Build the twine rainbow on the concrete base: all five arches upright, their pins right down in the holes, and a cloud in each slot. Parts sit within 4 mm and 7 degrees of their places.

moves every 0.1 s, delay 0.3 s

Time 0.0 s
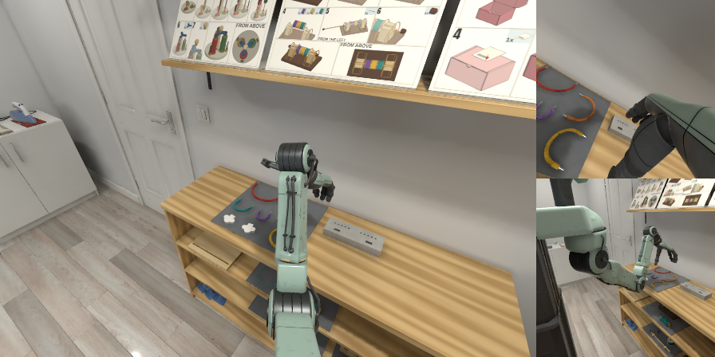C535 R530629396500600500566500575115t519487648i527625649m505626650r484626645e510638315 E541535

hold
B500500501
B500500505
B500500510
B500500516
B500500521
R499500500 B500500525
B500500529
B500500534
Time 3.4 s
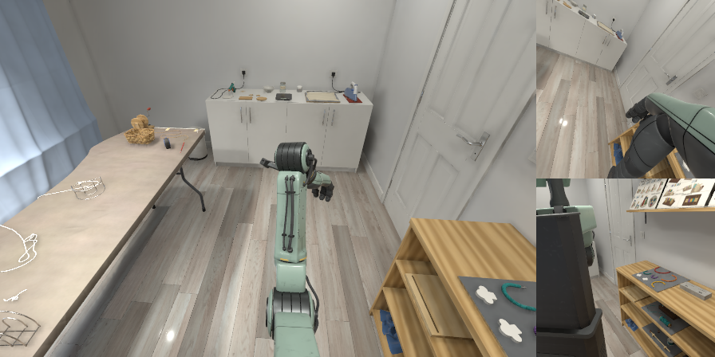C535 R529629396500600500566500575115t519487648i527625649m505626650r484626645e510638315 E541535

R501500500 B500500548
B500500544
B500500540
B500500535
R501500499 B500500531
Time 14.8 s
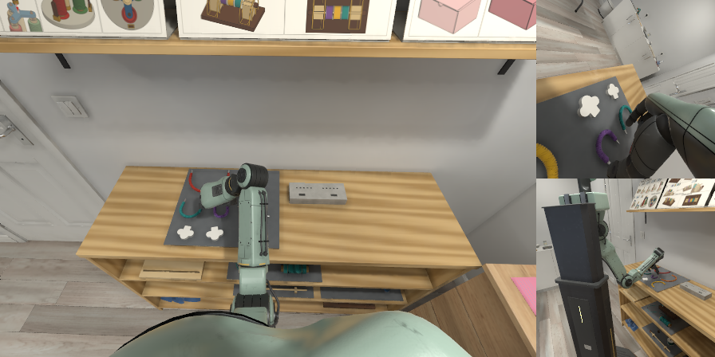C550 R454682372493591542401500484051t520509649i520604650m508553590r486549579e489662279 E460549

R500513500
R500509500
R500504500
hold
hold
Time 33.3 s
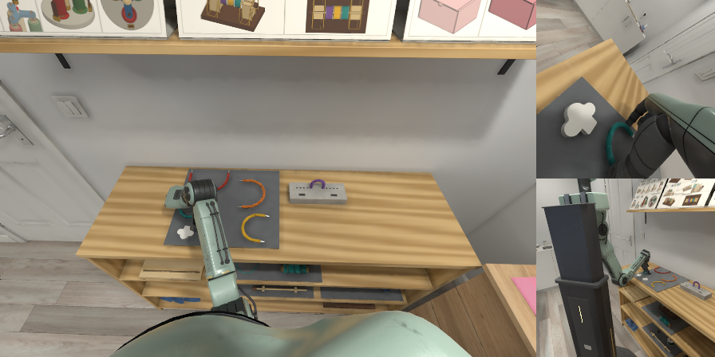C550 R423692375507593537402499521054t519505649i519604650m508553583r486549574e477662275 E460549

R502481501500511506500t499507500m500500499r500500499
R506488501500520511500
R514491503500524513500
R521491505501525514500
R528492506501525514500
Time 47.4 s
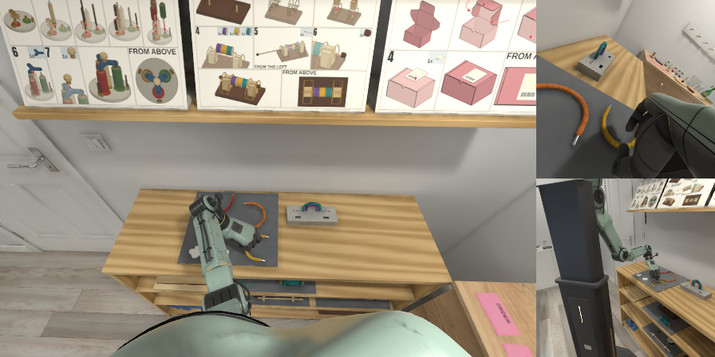C550 R475729358500600500597500477014t523532629i523578631m508552590r487548580e474659281 E460549

Rr500500501
hold
R500502500
R500511499
R501520499500499500500
R501522499
R500518500
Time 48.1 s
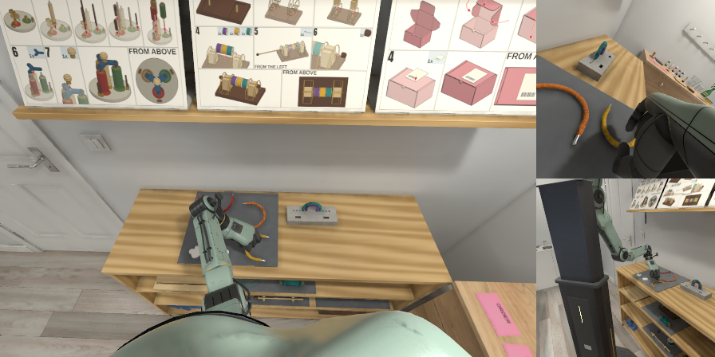C550 R475729358500600500597500477012t523534629i524579630m507552589r487548580e474659281 E460549

R500512500
R500508500501500500500
hold
hold
hold
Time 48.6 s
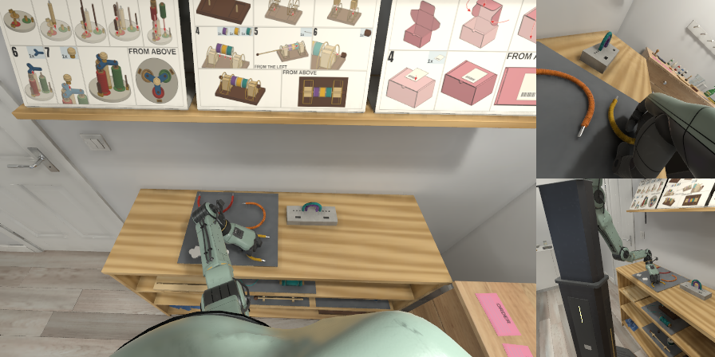C550 R475739358500600500598500478012t523534629i524579630m507552589r487548580e473658283 E460549

Rt500503500i500497501
Rt499505500i500496501
Ri500496501
Ri500495500
R499502500t500501500i500495500
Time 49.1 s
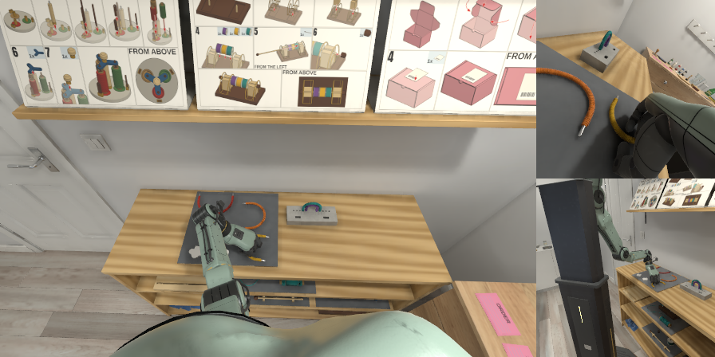C550 R475740358500600500597500478010t523536629i524577630m507552589r487548580e473658283 E460549

Rt500501500i500495500
Rt500502500i500496501
Rt500503500i500496501
Rt500504500i500496501
Rt500500499i500499500
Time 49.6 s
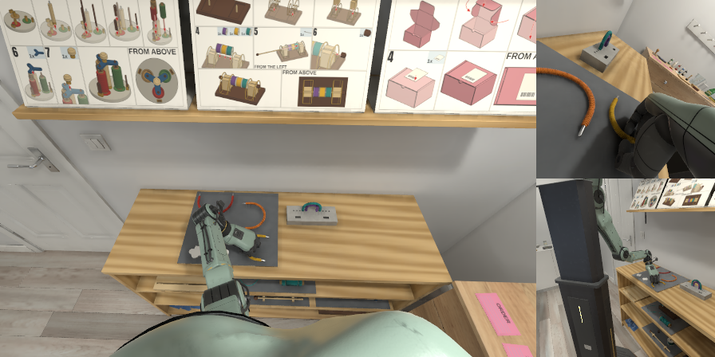C550 R475740358500600501597500478002t522540629i524570630m507552589r487548580e473658283 E460549

Rt501502498i501498499m501500498r500500498
Rt501503498m501500496r500500496
Ri500497499
Rm500500496r500500496
Rt500503499m500500496r500500497
Rm500500496r500500497
Rm500500496r500501497
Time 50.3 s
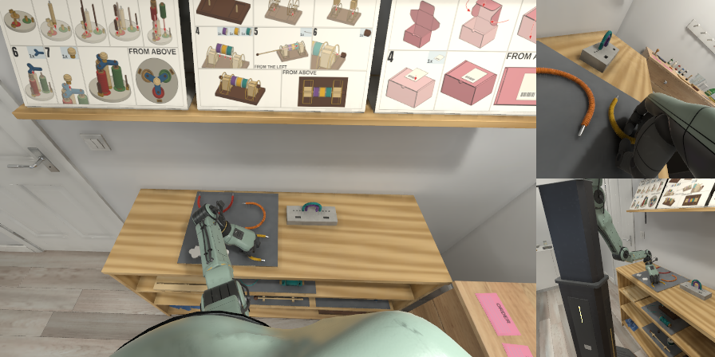C550 R475740358500600501597500478000t522541628i525568630m508552586r487548577e473658283 E460549

R500500500m500500497r500501497
R500497500
R500493500t501504499m500501498r500501498
R500488500
R500483499
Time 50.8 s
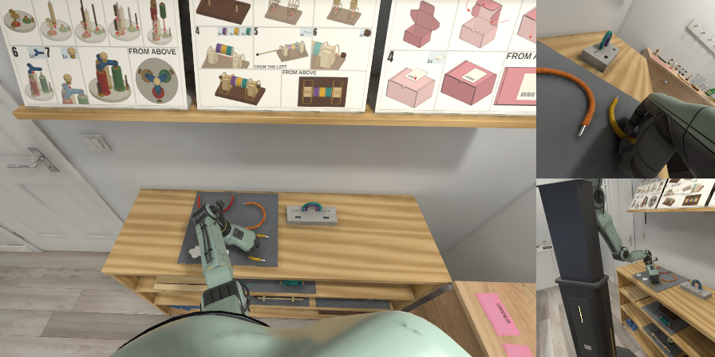C550 R475740358500600500598500478000t522541628i525568630m508552580r487549571e473658283 E460549

R500478500
R503474501502504503500
R510471503507511510500
R520471507510516515500
R530473511510518516500t500503499i501496498
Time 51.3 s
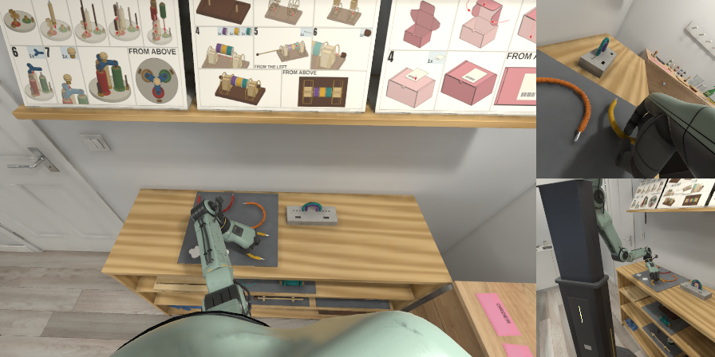C550 R475732358500600501598500478000t522542628i524568630m508553578r487550570e474659281 E460549

R538476516510519516500
R543480519511519516500
R545482519512519515500
R545483517514518514500
R544485516516517513500
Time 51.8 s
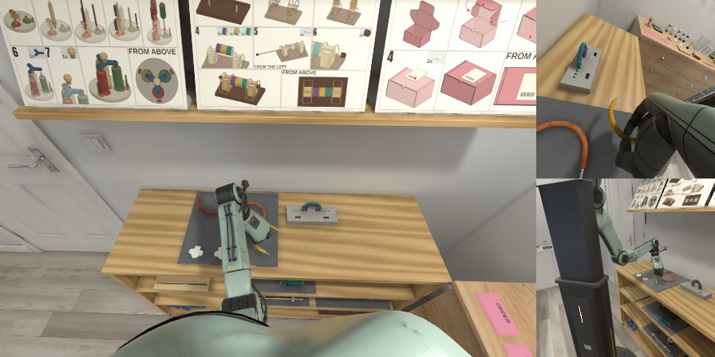C550 R487716364478595521583530454000t522542628i525568630m508553578r487550570e484662278 E460549

R542488515518516512500
R539489515519515511500
R537491514520515510500
R536492513521515510500
R534493512521514510500
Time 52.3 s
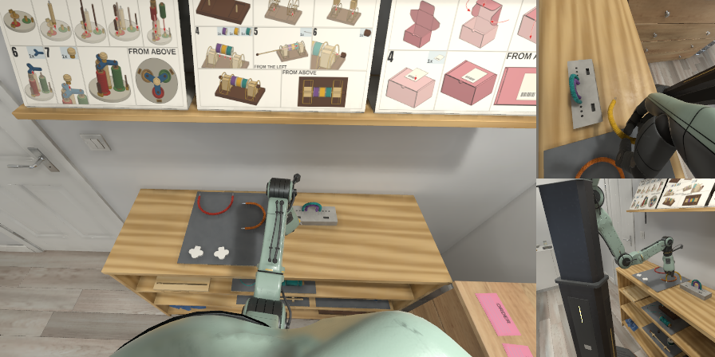C550 R511707375466576556552564444000t522542628i525568630m508553578r487550570e496663275 E460549

R533493512521514510500
R532495510521515510500
R529497508521515510500
R525498506521515510500
R519499504521515510500
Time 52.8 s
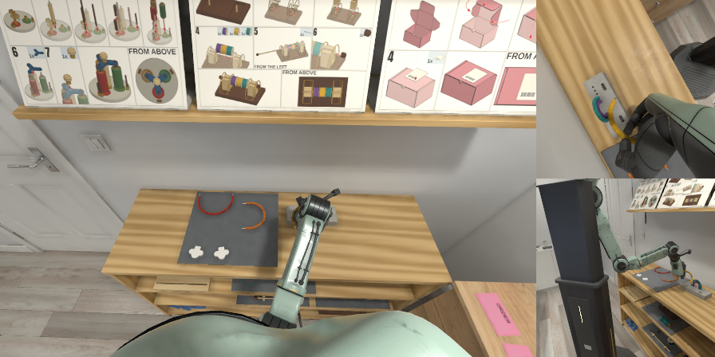C550 R531701384474541587523590464000t522542628i525568630m508553578r487550570e501665266 E460549

R510501503520515511500
R504506505516512509500
R501515512508506504500
R499518517
R499514514
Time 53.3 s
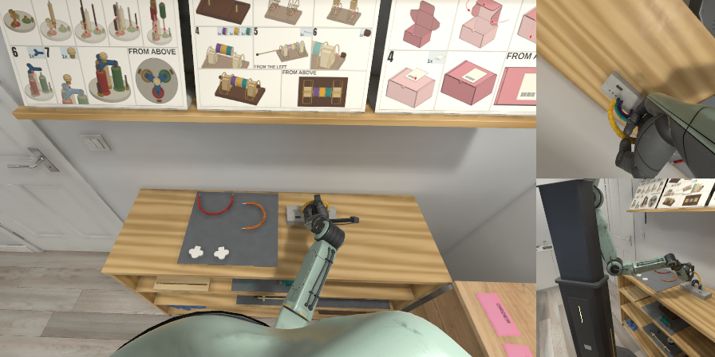C550 R545697388498500600497600500000t522542628i525568630m508553578r487550570e500668257 E460549

R498508507
R498503503
R499502501
hold
hold
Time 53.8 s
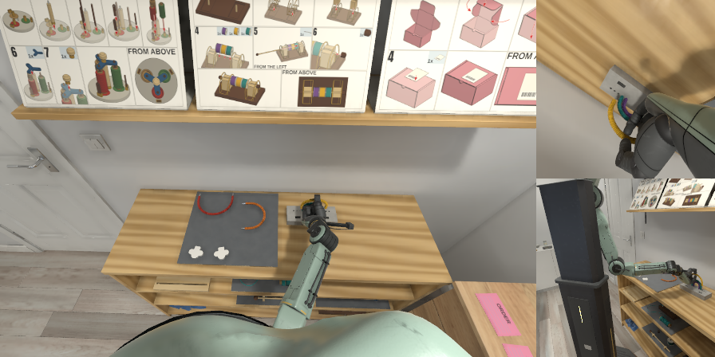C550 R546703394503493600493600507000t522542628i525568630m508553578r487550570e501667259 E460549

hold
hold
hold
hold
R500506503498500502500
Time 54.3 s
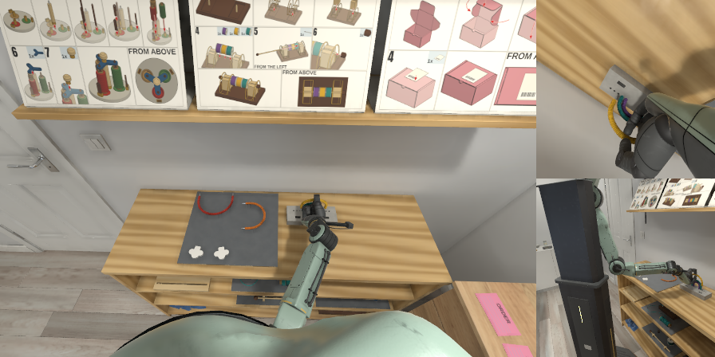C550 R546704395503493600494600507000t522542628i525568630m508553578r487550570e501667260 E460549

R501512506496500503500
R501511506
R500506504
R499503501
hold
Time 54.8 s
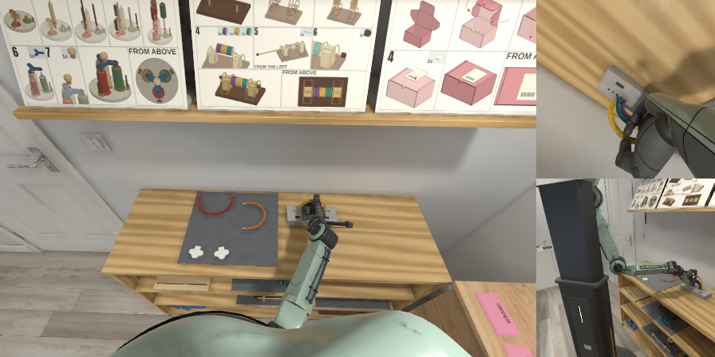C550 R546707396503496600491600504000t522542628i525568630m508553578r487550570e502666263 E460549

hold
hold
hold
R500501501499500501500
R500503502
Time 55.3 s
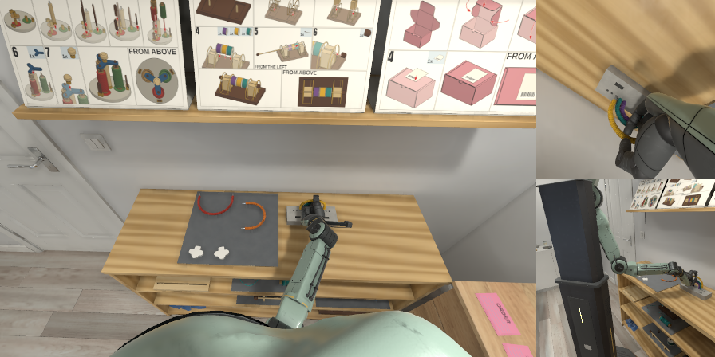C550 R546708397503497600491600503000t522542628i525568630m508553578r487550570e503666264 E460549

R501503502
R500502502
R500502502
R500503502
R500503501
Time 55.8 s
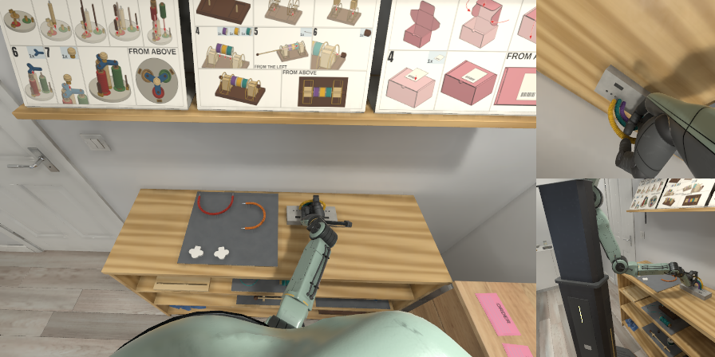C550 R546710398503498600490599503000t522542628i525568630m508553578r487550570e503666265 E460549

R499502500
R500501500
R500501500
hold
hold
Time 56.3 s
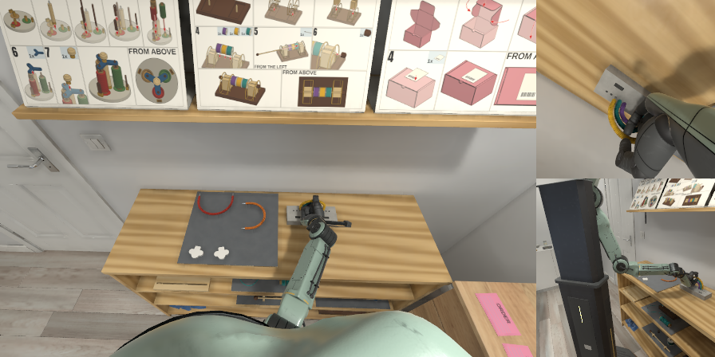C550 R546711398503498600490599503000t522542628i525568630m508553578r487550570e504665266 E460549

hold
R500503499
R500507498
R500507498
R500505499t501502499
R500503500t500501500i500499500
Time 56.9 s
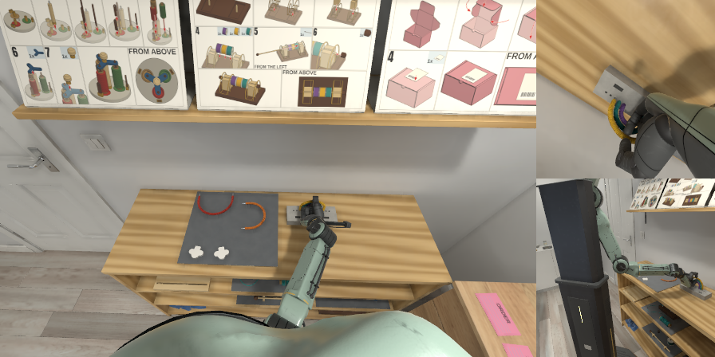C550 R546712398503498600490599503000t522542628i525568630m508553578r487550570e504665266 E460549

Rt500500499i500501500
Rt500500499
Rt500500499i500502500
Rt501499500
Rt500497500i499503500
Rt500496500i499504500
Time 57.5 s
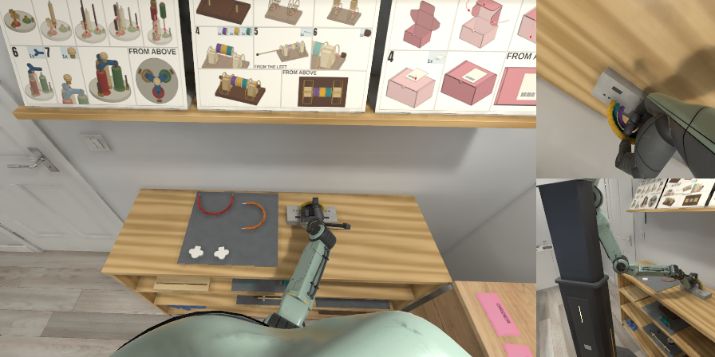C550 R546714398503498600490599503002t522540629i525568630m508553578r487550570e504665266 E460549

hold
Rt501500500
Rt500502500
hold
hold
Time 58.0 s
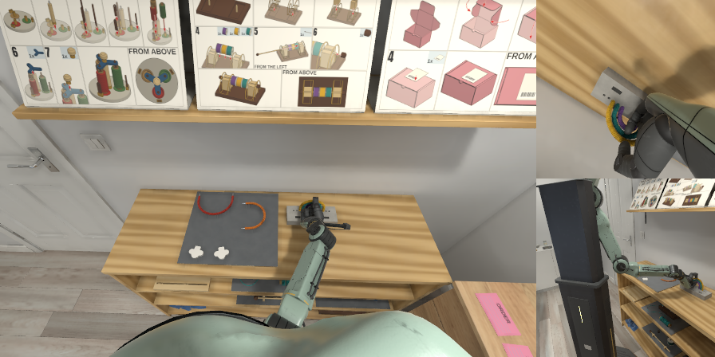C550 R546714398503498600490599502008t522536629i524573630m508553578r487550570e504665266 E460549

hold
hold
hold
R500500494
R499499486
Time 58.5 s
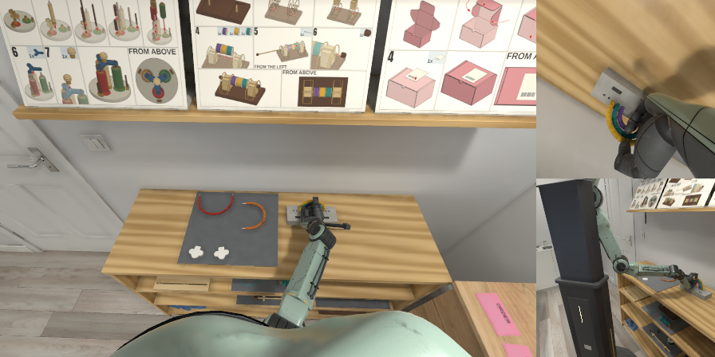C550 R546714398503498600490599502006t522538629i524573630m508553578r487550570e504665266 E460549

R499494477i500501500m500499504r500499504
R499489472501498498500m500500507r500499506
R500488477502491492500i500501500m500499508r500499507
R501488485503483485500t500499500i500502500m500500507r500499505
R500488493504479482500t500496500i499504500r500499504
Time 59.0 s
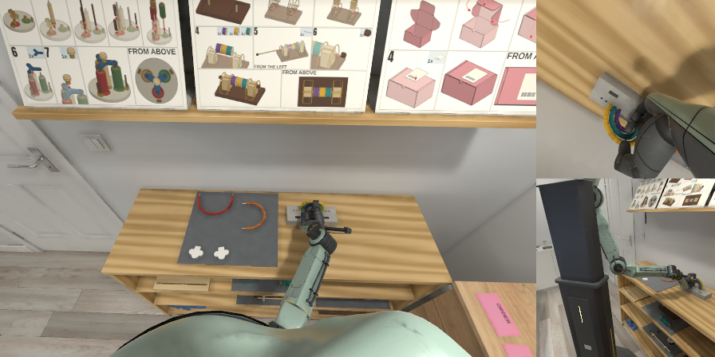C550 R546713392503498600490599502006t522538629i524574630m508553579r487550571e502667260 E460549

R497490497504477481500
R494490500504477480500m499500501
R491489502505477480500
R490489503506477481500
R489489506506476481500
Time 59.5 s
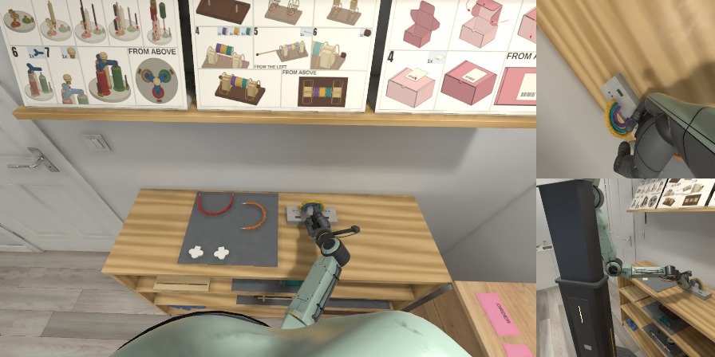C550 R543707384472497596515598508011t522535628i523578630m508553589r487548579e502668256 E460549

R488491507507476481500
R487491508507477482500
R486491507508477482500
R486490507509476482500
R485490506509476482500
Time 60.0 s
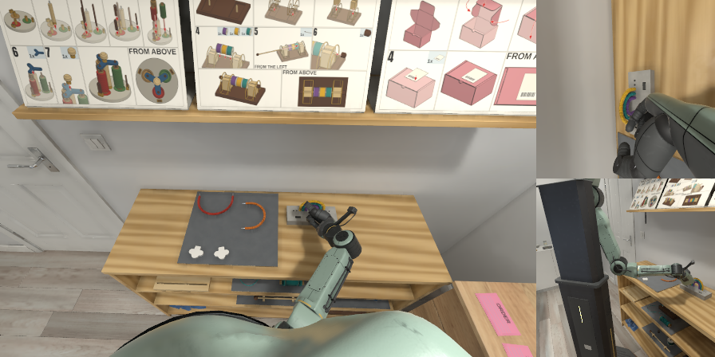C550 R536702385433505574542585532012t522534628i523578631m508552589r487548579e508665262 E460549

R485490506509477483500
R485491506510477483500
R485492506511477483500
R484491505511477484500
R484491505512477484500
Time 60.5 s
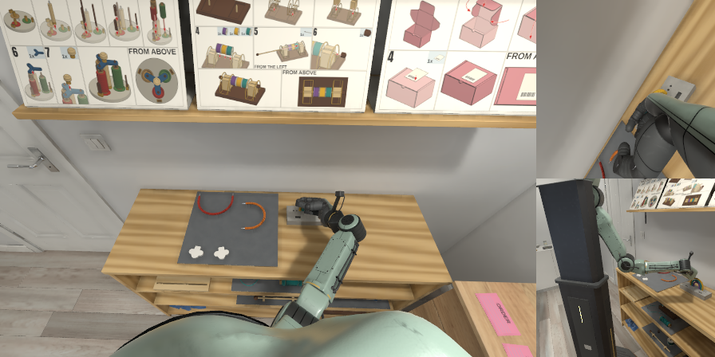C550 R527697388412523541546561564012t522534628i523578631m508552589r487548579e514661272 E460549

R485492505512477485500
R484493504512476485500
R484494504513476485500
R485494505513476486500
R485494504513476486500
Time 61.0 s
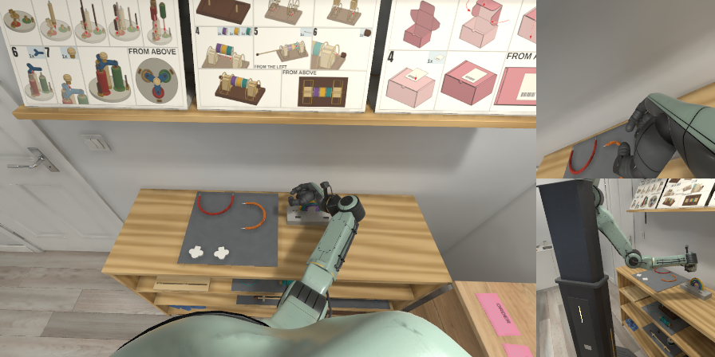C550 R518694389412547508525532591012t522534628i523578631m508552589r487548579e517656283 E460549

R485494504513477486500
R485495504512476487500
R485495504512475488500
R486495504513475488500
R486495504513475488500
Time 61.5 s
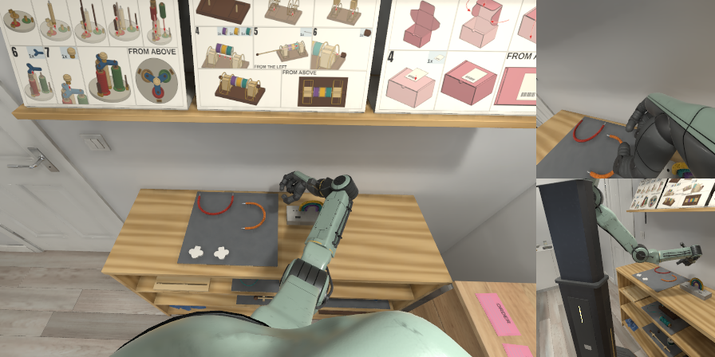C550 R510692391430570486485505599012t522534628i523578631m508552589r487548579e518649293 E460549

R486495503512475489500
R486495503512475490500
R487495504513474490500
R488496504512474490500
R488496504512474490500
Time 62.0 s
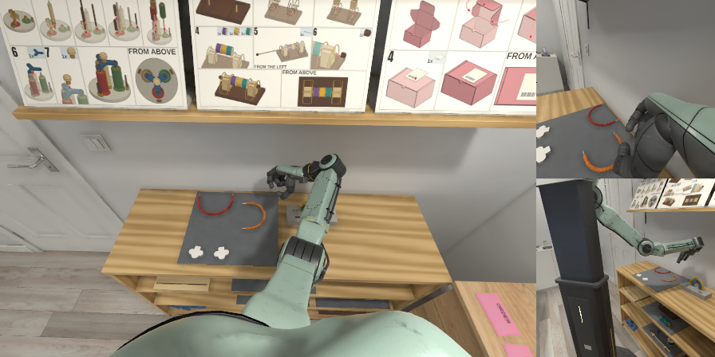C550 R503690393458588478440492580012t522534628i523578631m508552589r487548579e517641304 E460549

R488496503512474491500
R488496503512474492500
R488496504511474492500
R491497503509478493500
R493498502507483495500
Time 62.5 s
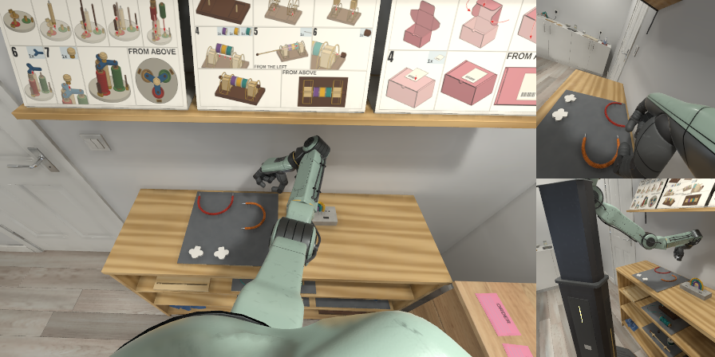C550 R498688395486598487408492538012t522534628i523578631m508552589r487548579e512634313 E460549

R496500501504491497500
R499500500501497499500
hold
hold
hold
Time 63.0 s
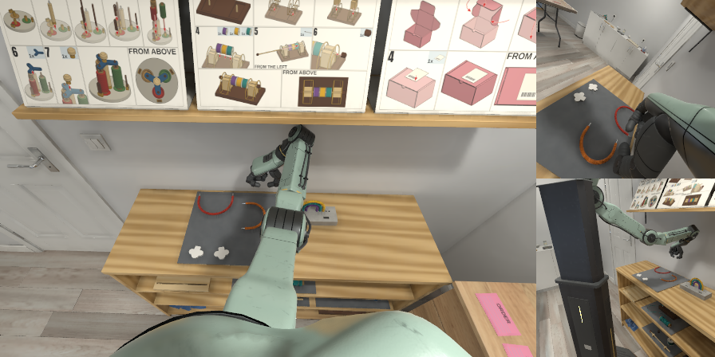C550 R494687397500600500400500503012t522534628i523578631m508552589r487548579e507630317 E460549

R500502500
R500507500e500508500
R500513500e500516500
R500519500e500521500
R500523501e500522500
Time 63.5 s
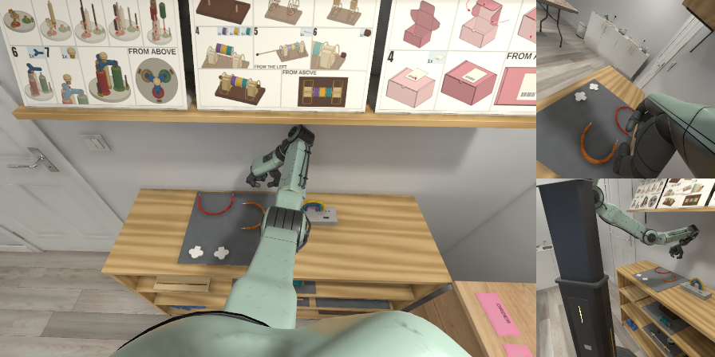C550 R494688397500600500400500502012t522534628i523578631m508552589r487548579e507630318 E460549

R500527500e500522500
R500526500e500522500
R500522500e500522499
R500521500e500522499
R499521500e500522499
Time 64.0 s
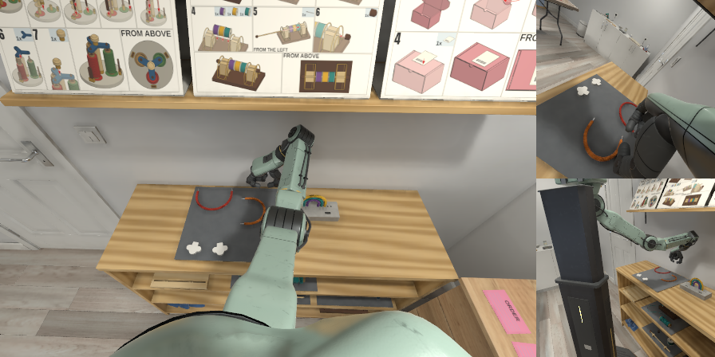C550 R494688397500600500400500502012t522534628i523578631m508552589r487548579e507630318 E460549

R499521500e500522499
R500521500e500522499
R500522500e500522499
R500521500e500522499
R500521500e500522499
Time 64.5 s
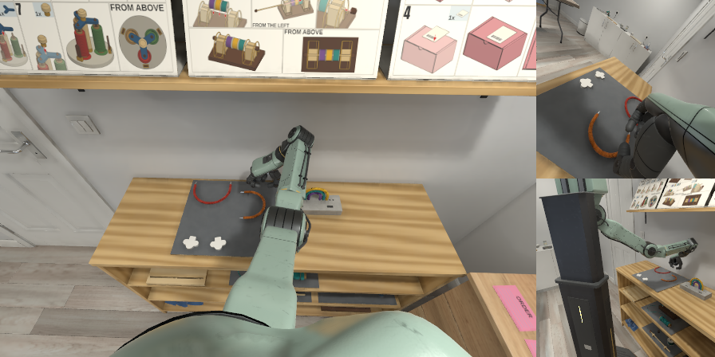C550 R494689397500600500400500502012t522534628i523578631m508552589r487548579e507630318 E460549

R500522500e500522499
R500520500e500522499
R500515500e500522499
R500509500e500514499
hold
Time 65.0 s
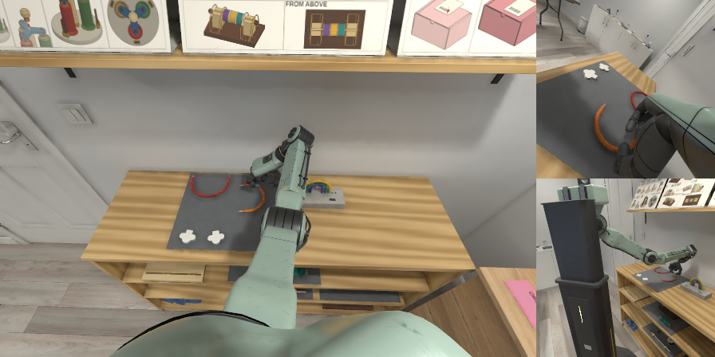C550 R494689397500600500400500502012t522534628i523578631m508552589r487548579e507630318 E460549

hold
hold
hold
R500503500
R500513499
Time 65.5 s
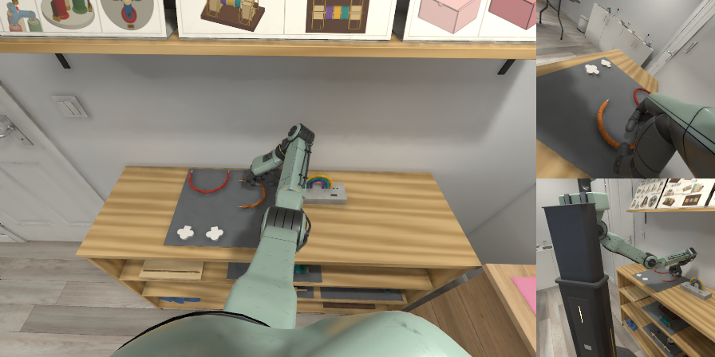C550 R494687397500600500400500502012t522534628i523578631m508552589r487548579e507630318 E460549

R500522498
R500523499
R500518500
R500512500
R499508500
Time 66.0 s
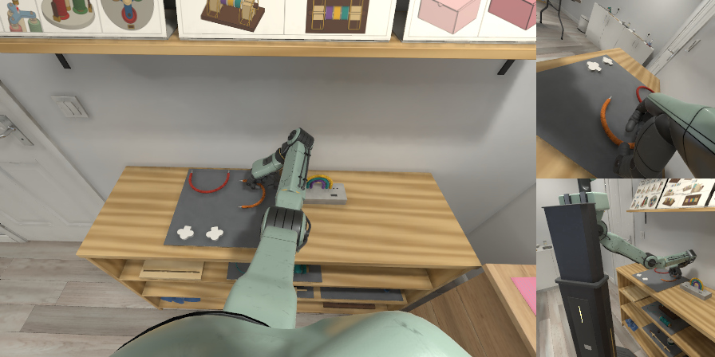C550 R494692397500600500400500502012t522534628i523578631m508552589r487548579e507630318 E460549

R499504500
hold
Rt500501500i500499501
Rt500505500i500496501
hold
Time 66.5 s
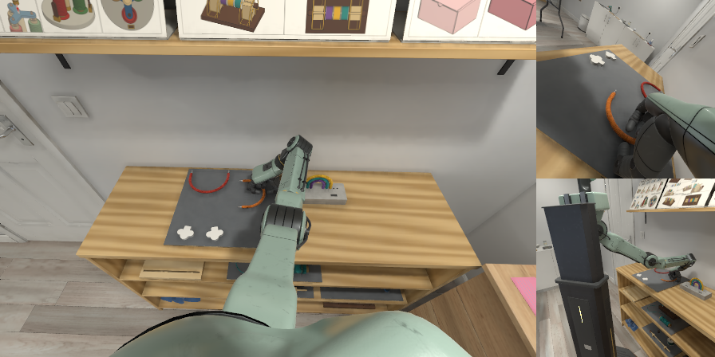C550 R494698397500600500400500502012t522534628i523578630m508552589r487548579e507629319 E460549

Ri500496501
Ri500496501
Rt500501500i500496501
Rt500502500i500496500
Rt500503500i500496500
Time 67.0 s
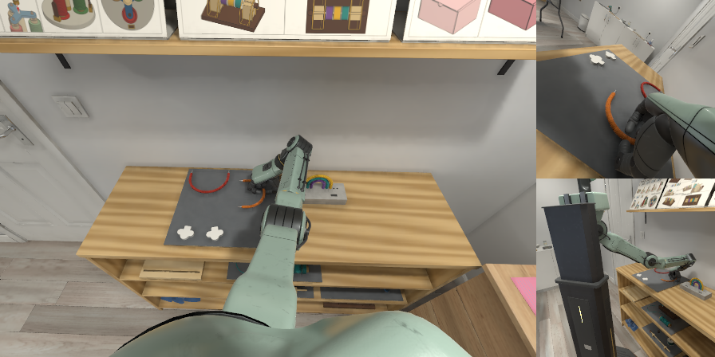C550 R494698397500600500400500502005t522539629i524573630m508552589r487548579e507629319 E460549

Rt500504500i500496501
Rt500499500i500501501
Rt500501499i500499499m500500499r500500499
Rt501503498i501498498m501500496r500500496
hold
Ri500497500m500500496r500500496
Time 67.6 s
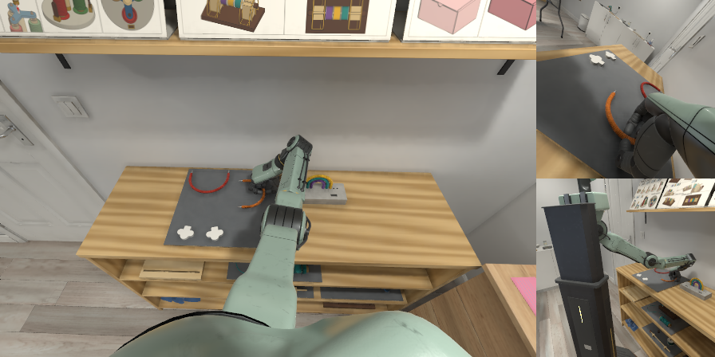C550 R494698397500600500400500502000t522541629i524569630m508552589r487548579e507629319 E460549

Rm500500496r500500497
Rm500500496r500500497
Rt500503499m500500496r500501497
hold
R501500500m500501497r500501498
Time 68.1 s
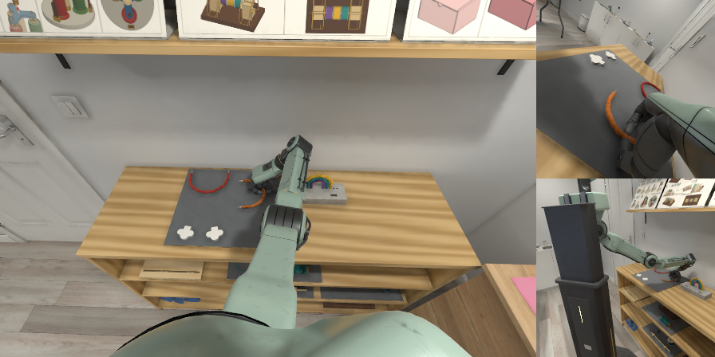C550 R494698397500600500400500502000t522542628i525568630m508553583r487548574e507629319 E460549

R501497500
R500491500i501497499r500501498
R500486499
R500480499
R500476500499503500500
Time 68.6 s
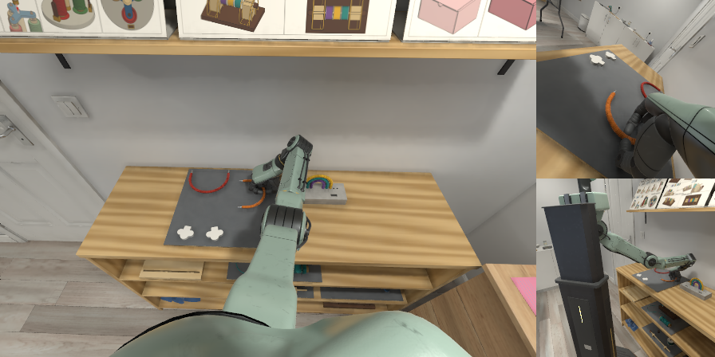C550 R494698397500600500400500502000t522542628i524568630m508553578r487549570e507629318 E460549

R500477500496514502500
R501481499492524505500
R503484498490528508500
R505485497489529511500
R507485496488528514500
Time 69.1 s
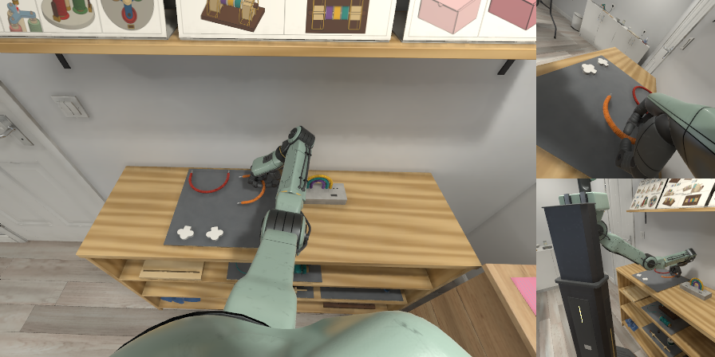C550 R494687397499600498401499512000t522542628i525568631m508554578r487550569e507632316 E460549

R508486495487526516500
R511487494487525517500
R512488493486524518500
R513488493485523518500
R513489493484523517500
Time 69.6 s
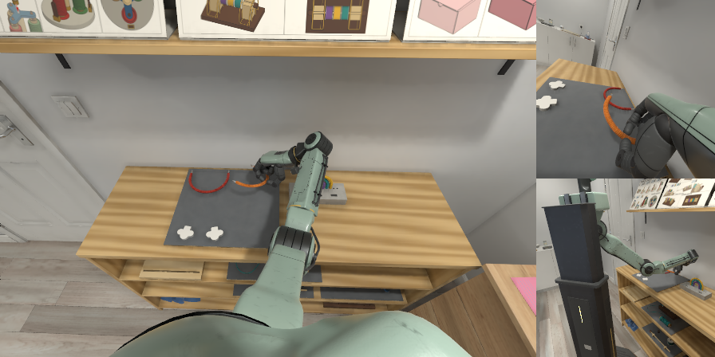C550 R496678394471594483422488562000t522542628i525568631m508554578r487550569e512639308 E460549

R512489492484523516500t501503500i500496498r500501500
R510489493483523515500
R509489493482523515500
R509489492482523515500
R509489492483523515500
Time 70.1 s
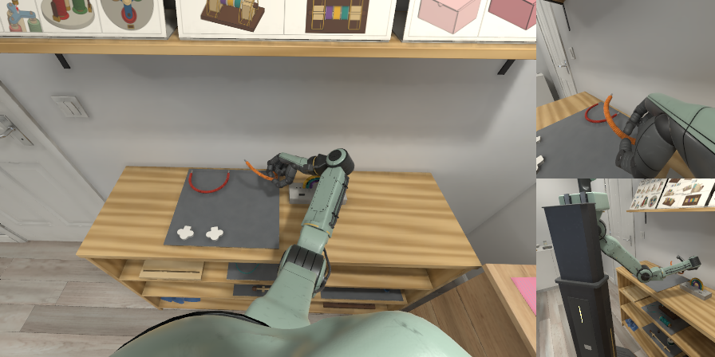C550 R501670390435573480463491592000t522542628i525568631m508554578r487550569e517646298 E460549

R508489493483523515500
R508489493483524515500
R509489493483524516500
R510489493484523517500
R512489494485523517500
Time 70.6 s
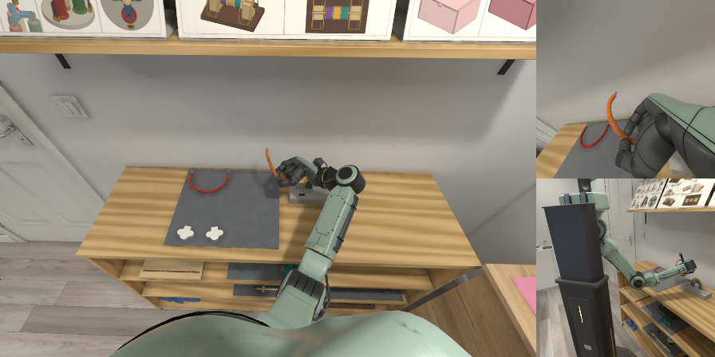C550 R505663387411546496505519598000t523542629i524568630m508554578r487551569e516654286 E460549

R514489494486524517500
R515490494487524517500
R518491495488525517500
R521492496489525518500
R524494496490525518500
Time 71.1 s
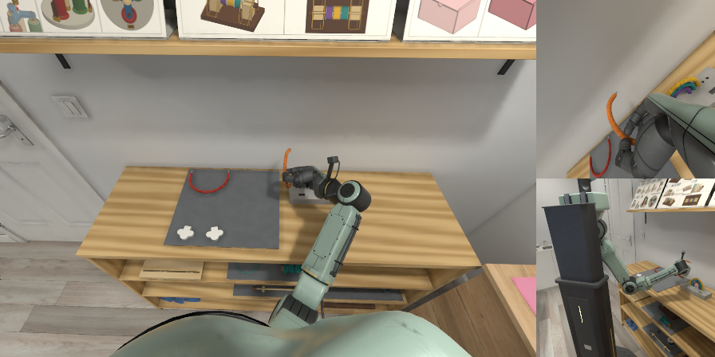C550 R512655385406520529535553577000t523542629i524568630m508554578r487551569e512661274 E460549

R527496497491526518500
R529497498492526518500
R529499499492526518500
R528501501493526519500
R525502502494525520500
